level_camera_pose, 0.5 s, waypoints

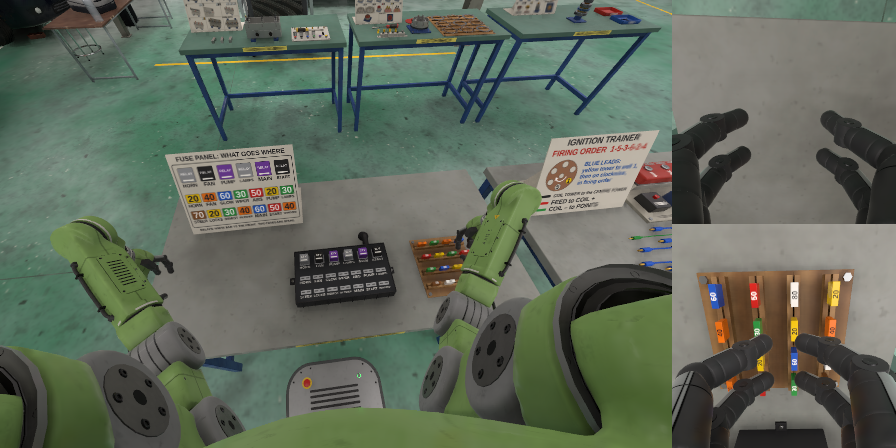R 414 688 364, 0 100 0, 12 0 -99, 18, tips 19 -17 146, 18 17 147, -18 17 146, -18 -17 147. L -504 680 253, 0 100 0, -13 0 99, 60, tips 19 38 147, 18 -38 147, -18 -37 147, -18 38 146. Base. Head -7 56. Camera 810, 0 83 56, 100 0 0
R604672341500600500512500401018t500500500i500500500m500500500r500500500 L374670313500600500487500599060t500500500i500500500m500500500r500500500 B500500500 E500500

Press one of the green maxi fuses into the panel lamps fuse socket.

Rt500499500 L374670314500600500487500599060t500501500i500499500 B437583501
